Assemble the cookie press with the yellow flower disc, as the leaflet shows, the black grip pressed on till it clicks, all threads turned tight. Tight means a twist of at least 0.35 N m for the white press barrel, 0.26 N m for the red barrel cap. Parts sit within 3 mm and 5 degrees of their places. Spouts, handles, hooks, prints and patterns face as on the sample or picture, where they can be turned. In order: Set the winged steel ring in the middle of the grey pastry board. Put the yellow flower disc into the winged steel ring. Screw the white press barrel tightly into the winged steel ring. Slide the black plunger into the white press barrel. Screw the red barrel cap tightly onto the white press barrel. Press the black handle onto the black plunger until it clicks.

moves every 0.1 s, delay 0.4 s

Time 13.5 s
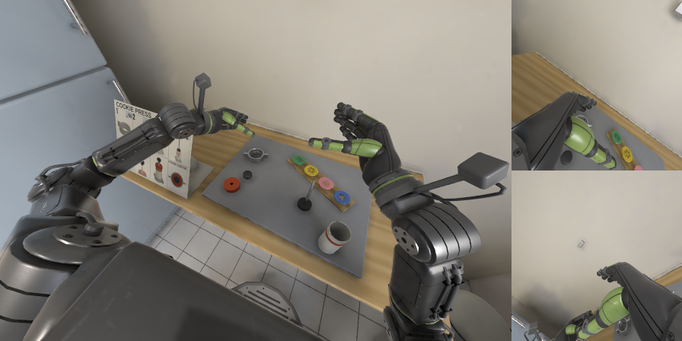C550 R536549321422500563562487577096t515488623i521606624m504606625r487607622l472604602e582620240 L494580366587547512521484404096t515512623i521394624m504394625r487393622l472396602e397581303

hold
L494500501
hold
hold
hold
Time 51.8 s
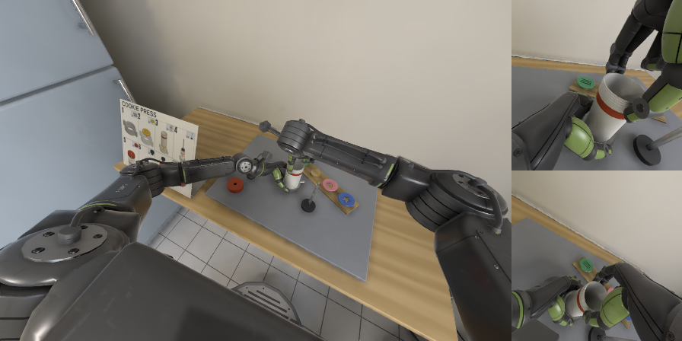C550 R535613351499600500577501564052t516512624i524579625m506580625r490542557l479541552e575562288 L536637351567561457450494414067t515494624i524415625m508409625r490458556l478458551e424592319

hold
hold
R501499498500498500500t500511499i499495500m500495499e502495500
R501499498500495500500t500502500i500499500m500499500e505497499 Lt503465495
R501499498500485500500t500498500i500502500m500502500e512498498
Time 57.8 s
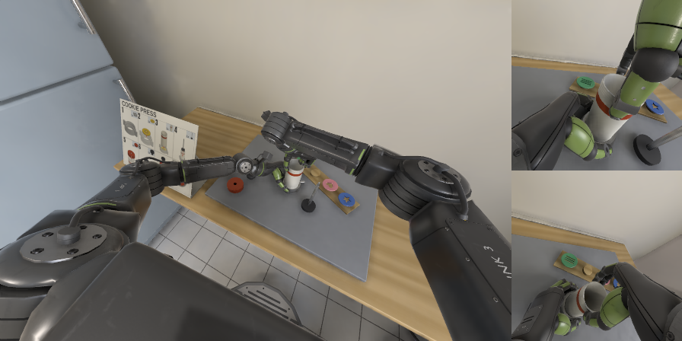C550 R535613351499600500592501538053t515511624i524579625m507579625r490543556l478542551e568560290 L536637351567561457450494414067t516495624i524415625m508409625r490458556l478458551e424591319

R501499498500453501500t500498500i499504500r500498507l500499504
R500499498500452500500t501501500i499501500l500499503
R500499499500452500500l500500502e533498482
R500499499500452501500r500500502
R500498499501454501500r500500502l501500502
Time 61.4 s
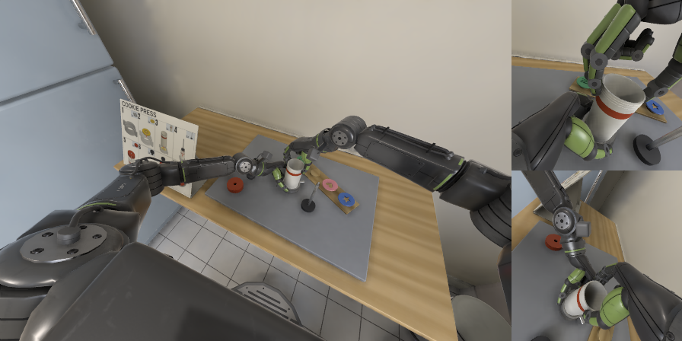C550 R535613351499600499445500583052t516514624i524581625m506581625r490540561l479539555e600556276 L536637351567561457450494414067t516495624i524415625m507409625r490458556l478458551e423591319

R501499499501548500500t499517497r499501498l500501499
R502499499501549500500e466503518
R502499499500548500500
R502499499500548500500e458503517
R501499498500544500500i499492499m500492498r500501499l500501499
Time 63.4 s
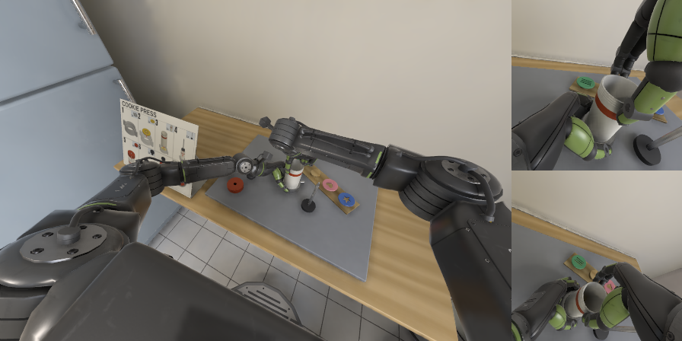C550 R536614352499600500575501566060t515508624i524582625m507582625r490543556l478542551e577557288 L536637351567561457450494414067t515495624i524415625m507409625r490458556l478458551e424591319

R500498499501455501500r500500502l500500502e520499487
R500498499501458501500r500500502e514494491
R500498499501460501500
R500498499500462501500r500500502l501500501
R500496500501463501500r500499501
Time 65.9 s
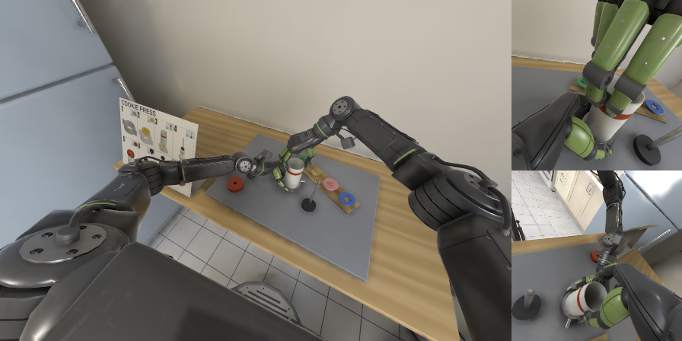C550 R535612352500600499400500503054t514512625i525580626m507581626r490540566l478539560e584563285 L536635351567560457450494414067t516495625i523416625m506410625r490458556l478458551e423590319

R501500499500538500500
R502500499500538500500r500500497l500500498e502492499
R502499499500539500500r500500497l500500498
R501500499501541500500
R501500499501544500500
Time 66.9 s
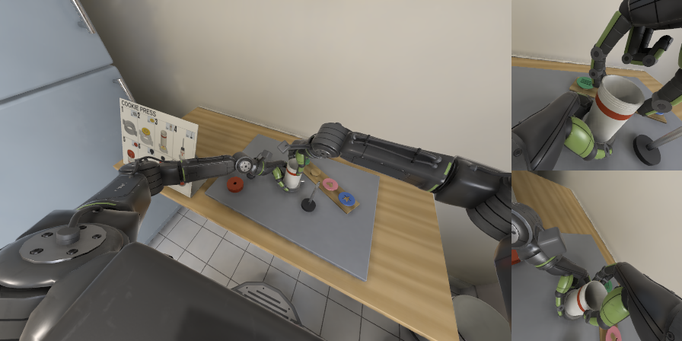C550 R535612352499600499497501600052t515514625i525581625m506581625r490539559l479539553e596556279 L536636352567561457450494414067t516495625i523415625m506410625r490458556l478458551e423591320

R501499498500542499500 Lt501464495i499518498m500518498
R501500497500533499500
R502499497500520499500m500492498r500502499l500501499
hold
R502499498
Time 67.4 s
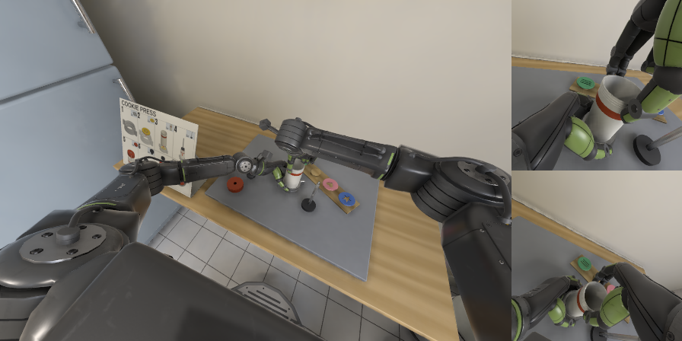C550 R535613352498600500576502565052t515512625i524579625m506580625r490541557l479540552e577557288 L536636352567561457450494414067t516495625i523416625m506410625r490458556l478458551e423591320

hold
Rt500517498i499493499m500493498
R501499499500498500500t500508500i500497500m500497500
R501499499500497500500t500499500i500501500m500501500e503496499
R502499498501489500500t500498500i500503500m500503500e511495498
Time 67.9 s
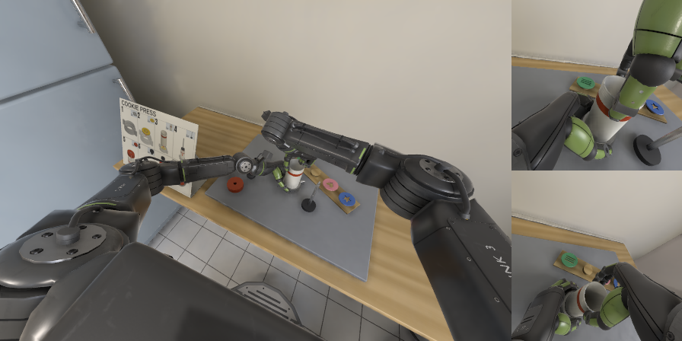C550 R535613351499600500593501537052t515512624i524579625m507580625r490543556l478542550e568559290 L536636351567561457450494414067t515495625i524416625m507410625r490458556l478458551e424591319

R502499498501478500500t499496500i500505500m500505500
R502498499500464500500t499495500i500508500m500507500r500499502l500499501
R501499500500452500500t499495500i500506500r500498506l501498505e539493487
R500499499500446500500t500497500r500499505l500498504
R499499498500445501500t500501500r500499503l501498506
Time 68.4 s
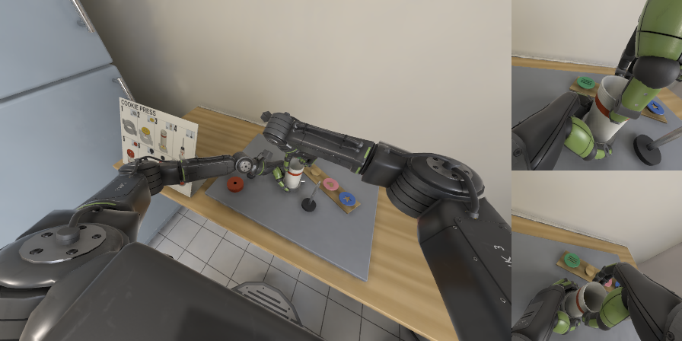C550 R535612351499600500588501547058t516509624i524581625m507582625r490543556l478542550e571558290 L536635351567561457450494414067t515495625i524416625m507410625r490458556l478458551e423591319

R499499498500446501500r500500502e537499479
R499498498501449501500r500500502l501500504e529495482
R499497499501453501500r500500502l500500502
R500498499501458501500r500500502l500500502e511500492 Lt503464495
R500498499501461501500r500500502
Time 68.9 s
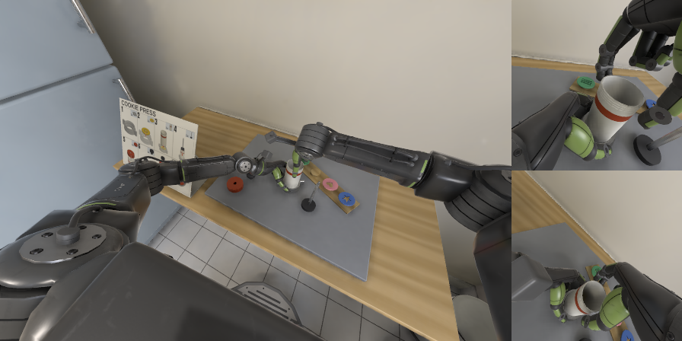C550 R535613352499600499519501598068t515505625i524588625m507588625r490541561l478539556e590556282 L536636352567561457450494414067t515495624i524416625m507410625r490458556l478458551e423590320

R500498500501464500500r500500502
R499500499500464500500
R499498498500463500500r500499501
R500499498501460500500r500499501e480525511
R500499499501455500500
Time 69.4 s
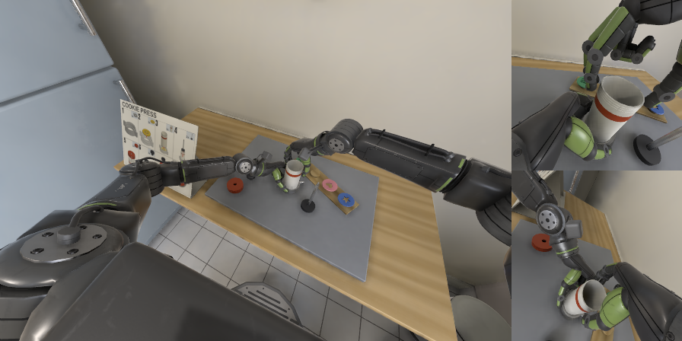C550 R535614352499600499443501582067t515506625i524588625m507588625r490541564l478539560e599556276 L536637352567561457450494414067t515495624i524416625m507410625r490458556l478458551e423591319

R500500498500455500500
R499497498500462500500
R500499498500473500500
R501499498501486500500 Lt504464495i498518498
hold
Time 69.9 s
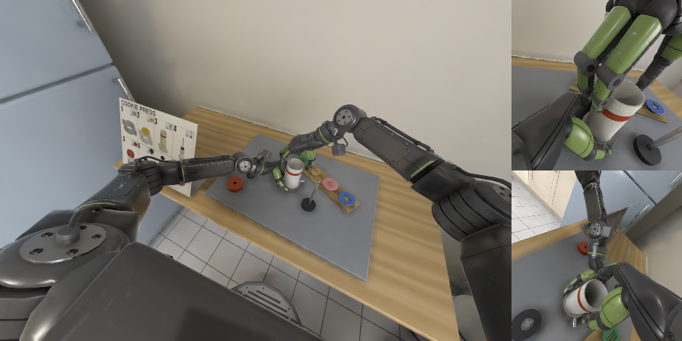C550 R535612352499600499402500521067t515506625i524588625m507588625r490540566l478539560e591565281 L535635352567561457450494413067t515495625i524416625m507410625r490458556l478458551e423590320

hold
hold
R500499499500502499500t500508500i499492500m500492500
R500499499500505500500t500511500i499488500m500488500
R501499499500513500500t500511500i500488500m500488500
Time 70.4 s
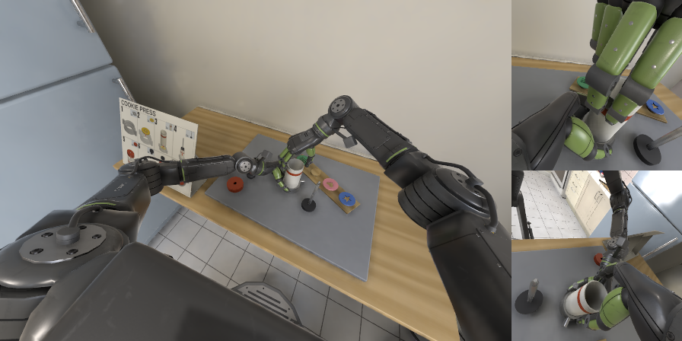C550 R535612351499600499401499488067t515506625i524588625m507588625r490540566l478539560e578564287 L536636351567561457450494414067t516495625i524416625m507410625r490458556l478458551e423590319

R502499498500522500500t500501500i500499500m500499500
R503500498500534500500t501511499i499496500m499495499r500500499l500500499
R503500499500543500500t502523496i498491499m499490497r500500497l501500497
R502500499501544500500t503532493i498484497m499484495
R501499499501542500500t502530493m500484495r500500497e522488488
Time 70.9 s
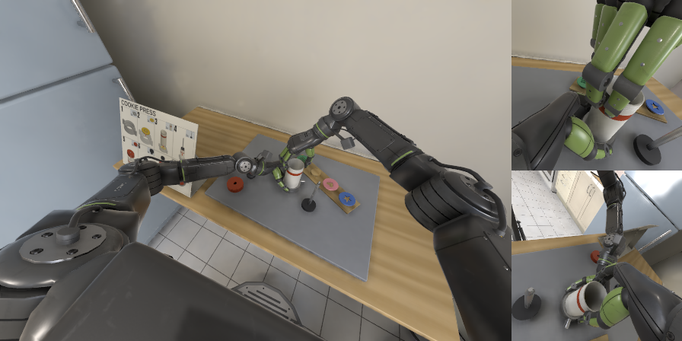C550 R535612352500600499400500502054t515512625i524580626m507580626r490540566l478539560e581564285 L536636351567561457450494414067t516495625i524416625m507410625r490458556l478458551e423590319

R501499499500540501500t502531492i499481497m500482495r500500497l501501497
R501499499500539501500e508493495
R501499498500540500500r500500497
R501500498500542500500r500500497l500500498
R501500499500544500500
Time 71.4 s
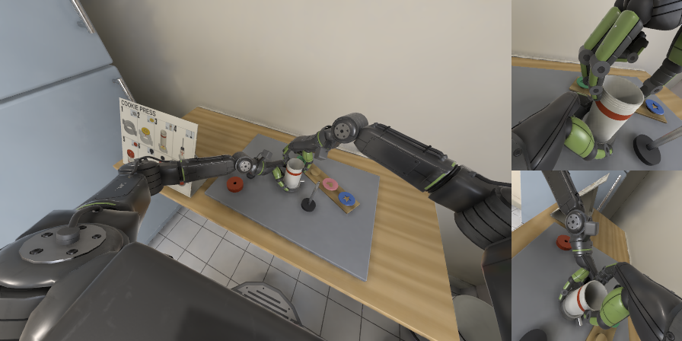C550 R535612352500600499428501569051t515514624i524581625m506581625r490540563l479539557e597563277 L536635352567561457450494414067t517495625i524416625m507410625r490458556l478458551e423590320

R501499499500547500500r500501498l500500498
R501499499501549500500
R501499499501549500500e468500518
R502499499500549500500t504532493r499501499l500501499
R503499498500542500500t509533493i497484498
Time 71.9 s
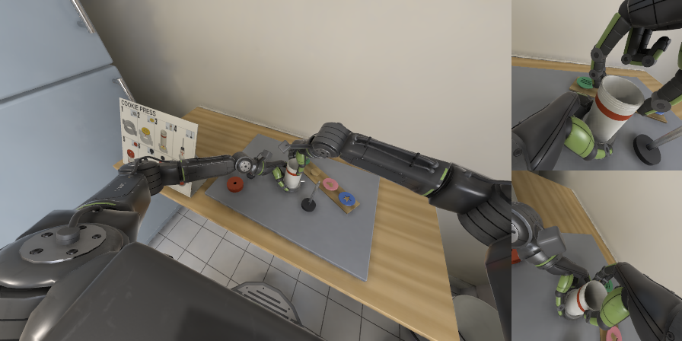C550 R535612351499600499496501600051t515514624i525580625m507580625r490540559l479540553e597561278 L536635352567561457450494414067t517495625i524416625m507410625r490458556l478458551e423590320

R502499497500533500500t514533493
R501499497500520500500t517533493i495485497r500501499l500501499
Ri496483497m499487497
R501499499500502499500
hold
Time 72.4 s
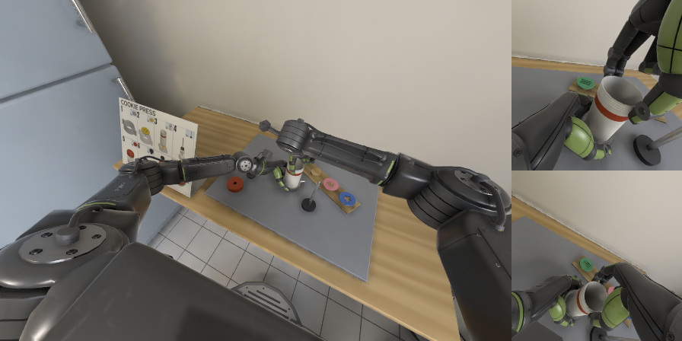C550 R535613351499600500570501571049t507514624i526578626m507578625r490541557l479541552e581562286 L536635351567561457449494414067t514494625i524415626m508409626r490458556l478458551e423590319

R501499500500502500500t513533492m499489497r500501499
R501499500500507500500
R501499499500513500500e487499504
R500500499500512500500t513534491i496482496m500492498
hold
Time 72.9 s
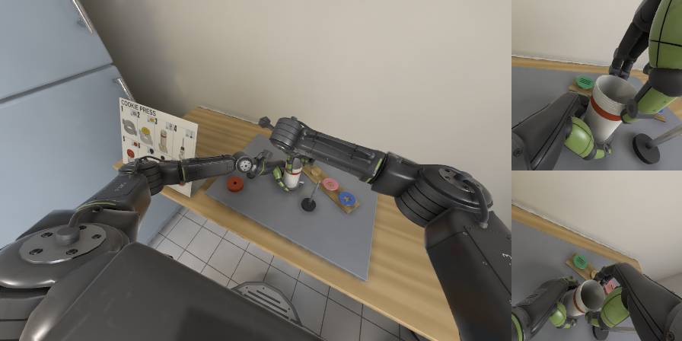C550 R535612351499600500578501563048t511514624i525579626m506575625r490542556l478542551e576563288 L536635351566561456449494414066t515494625i524417626m508409626r490457556l478458551e423590320

Rt512531492i497481496m501496499
R501501501
Rt508525494i499483497
R500501501501499500500t503511499i499493499m500499500
R500501501501497500500t500499500i500501500m499500500
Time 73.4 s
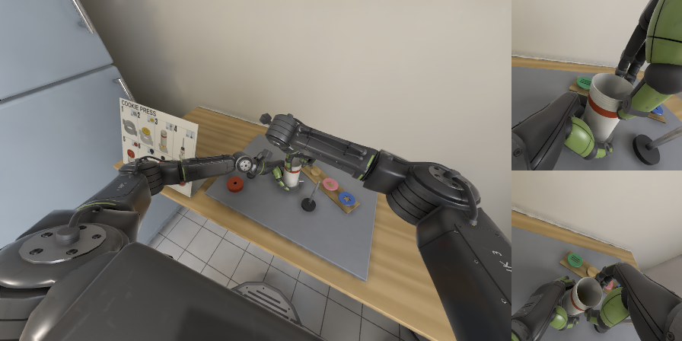C550 R535612351499600499586501551042t515517624i523579625m506570623r490543556l478542551e573563289 L536635352567560456450494414065t518493625i524416626m507409626r490457556l478458551e423590320

R500501501501489500500t500497500i500503500m499503500 Lt500466495m499519497
R500501500500479499500t501496500i500505500m500505500
R500500500500475499500t501489500i500512500m500516501r500499504l500499503
R500499499500476500500t501489500m501518501r500499503
R500499499500477500500t501492500i501503500m501515501r500498507l501498506e519495493
R500499498500476500500t500499501i501497500m501504501r500499504
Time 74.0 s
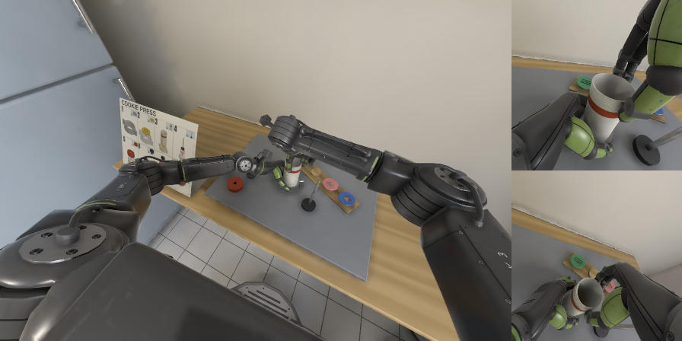C550 R535612352499600500580501561048t514514624i523582625m505572624r490543556l478542551e575563288 L536635352567560457450494414065t518493625i524416626m507410626r490457556l478458551e423590320

R500499498500483500500t500502500l500500503 Lt500465495
Rm500497500r500500502l500500502
Rr500500502l500500502
hold
Rr500500502
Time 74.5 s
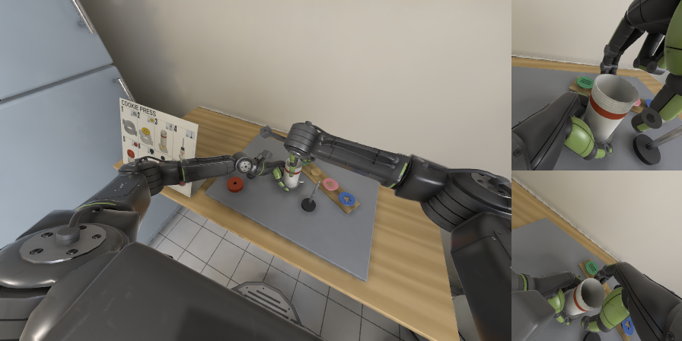C550 R535613352500600499546500589071t515504624i524589626m506590625r490541562l479539557e585561284 L536636351567561457450494414065t517494625i524417625m507410626r490458556l478458551e423590320

Rl500500501
Rt500511500i500491500m500491500
R501499499500502501500t500514500i500489500m500488500
R501499499500507500500t500513500i500489500m500488500
R500499499500515500500t500499500i500502500m500489500
R500499499500518500500t501508499i499495499m500499499l501500499
R500499499500514500500t504521497i498490499m500495498r500500497l501500498
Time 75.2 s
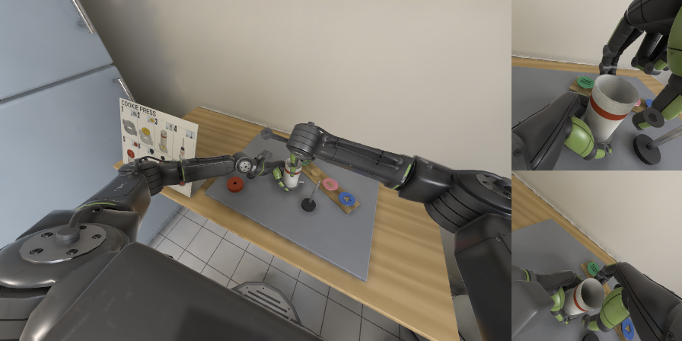C550 R535613352500600499544500590064t515507624i524586626m506586625r490541565l478539559e586561284 L536636351567561457450494414066t516494625i524417625m507410626r490458556l478458551e423590320

R500499499501512500500t505534492i499484497m500491496l501500497
R501499499501518500500t506531493i499485498
R501498499500520500500t508532492i498481497m500487497r500500497l501500498e481499507
R500498500500512500500t511531492i497481497l500500498
Ri497481497m500491498r500500497l500500498
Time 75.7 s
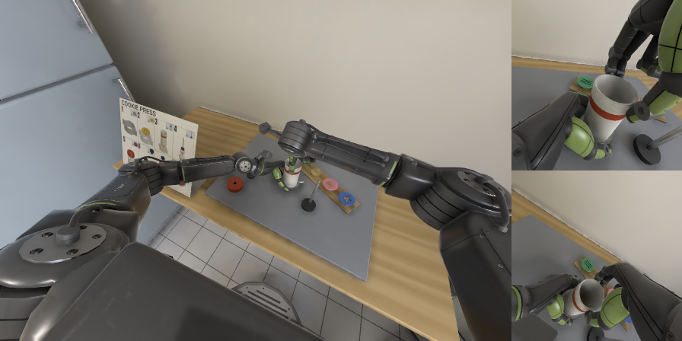C550 R535613351500600499563501578048t512515624i524581625m506575625r490541565l479539559e581562286 L536636352567561457450494414065t516494625i524417626m507410626r490457556l478458551e423590320

Rr500500497l500500498
hold
R500500500501503500500t512529493i497481497r500501497l500501498
R500500500501509500500
R500499501501514500500t513529492l500501498 Lt499465494i498516498r500499500
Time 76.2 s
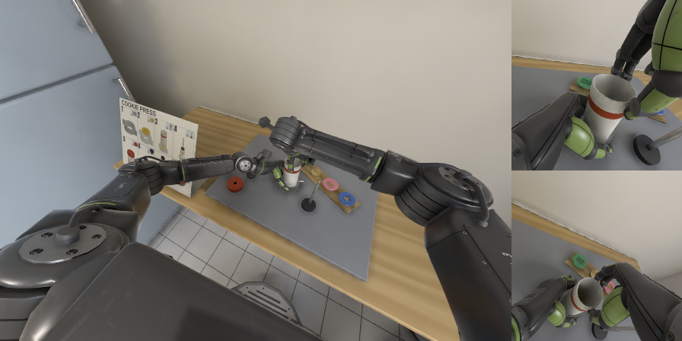C550 R535612351500600499578501562041t510519623i525580625m506571624r490541560l479540555e576562288 L536635352567560457450494414065t517494625i524417625m507410626r490457556l478458551e423590320

R500500501500516500500e483496505
R500501501500516500500t513527492i498481496m500497499r499501499l500501499e482491506
R501501502501516500500 Lt495467495i499518498
R501501502501514500500t512521494m500499499
R501501502501508500500t510521494i500481496m500494499r500501499 Lt491468495m501520496
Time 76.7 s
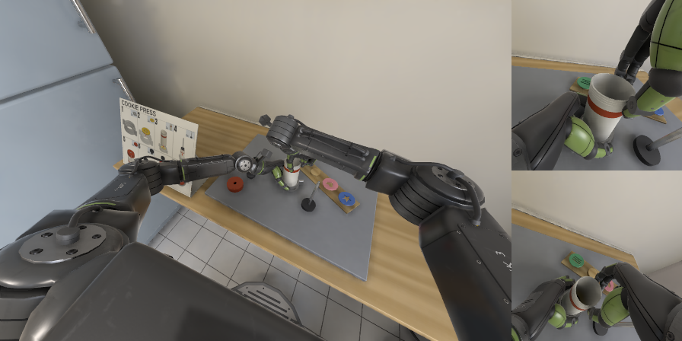C550 R535612351500600499585501553036t511522623i523579625m506567623r491541557l479541552e573562289 L536635352567560457450494414065t518493625i524417625m507410626r490457556l478458551e423590320

R502501502t504520494i500485497
Rt504518495i501487498m500496500 Lt490468495
R501501502t504513497i500490498m500500501
Rt506506499i500493499m500503502 Lt489468494
Rt506492503i500505502m500513504r500499503l500500501
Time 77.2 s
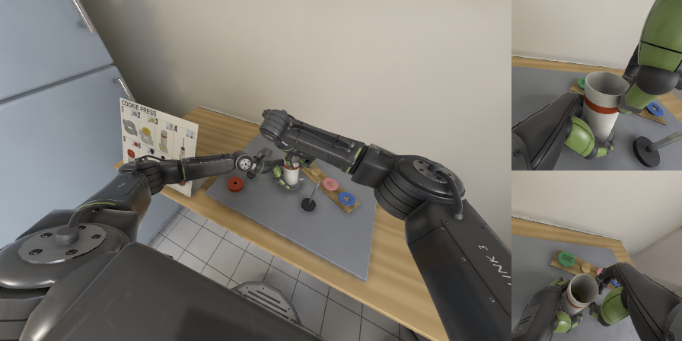C550 R535612351500600499595501532023t513529622i522572624m506562621r490542556l478541551e566560291 L536634353567560456450493413065t521492625i523415625m506409626r490456556l478458551e424590320

Rt505475504i501519502m500527504r500498508l500499503 Lt488467494
Rt504468503i501525501m500531502r500498506l501498505
Rt507468501i501521499l500499504
Rt511477498i500510499r500500502 Lt493465494i498515498m499518497
Rt507489498r500500502l500500502
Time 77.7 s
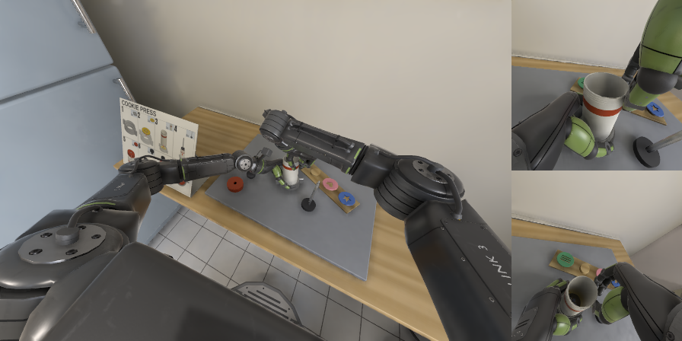C550 R535612351500600499595500531017t509533622i523568625m506563623r490542556l478542551e566561291 L536634353567560457451493413065t520492625i524416625m507409626r490456556l478458551e423590320

Rt502500500r500500502 Lt499463494m499517497
Rt498505501r500500502
Rt498506501r500500502l500500502
hold
Lt500463494
